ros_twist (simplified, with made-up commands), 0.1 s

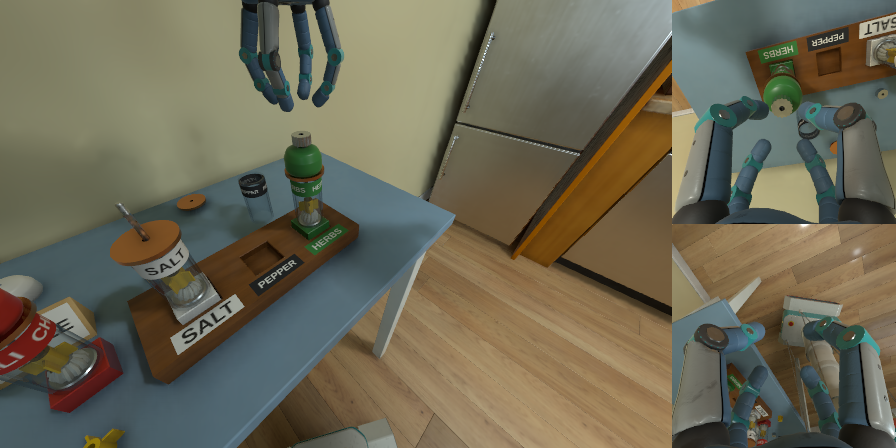R 296 -414 1124, -1 0 -100, -80 59 1, 49, tips 0 -31 123, 32 0 123, 0 31 123, -32 0 123. L 457 -37 1066, -1 -1 -100, -90 43 0, 40, tips 0 26 123, 27 0 123, 0 -27 123, -27 0 123. Base. Head -13 42. Camera 158 -18 1128, 73 -16 -67, -22 -98 0

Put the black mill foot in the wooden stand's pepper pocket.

right_twist: {linear: {x: -0.006, y: 0.001, z: 0.002}, angular: {x: 0.00, y: 0.00, z: 0.00}}
right_gripper: {position: 0.050}
right_thumb: {thumb_x: 0.000, thumb_y: 0.000, thumb_z: 0.000}
right_index: {index_x: 0.000, index_y: 0.000, index_z: 0.000}
right_middle: {middle_x: 0.000, middle_y: 0.000, middle_z: 0.000}
right_ring: {ring_x: 0.000, ring_y: 0.000, ring_z: 0.000}
left_twist: {linear: {x: -0.006, y: 0.001, z: 0.003}, angular: {x: 0.00, y: 0.00, z: 0.00}}
left_gripper: {position: 0.040}
left_thumb: {thumb_x: 0.000, thumb_y: 0.000, thumb_z: 0.000}
left_index: {index_x: 0.000, index_y: 0.000, index_z: 0.000}
left_middle: {middle_x: 0.000, middle_y: 0.000, middle_z: 0.000}
left_ring: {ring_x: 0.000, ring_y: 0.000, ring_z: 0.000}
cmd_vel: {linear: {x: 0.002, y: -0.008}, angular: {z: 0.16}}
head: {pan: 0.00, tilt: 0.00}
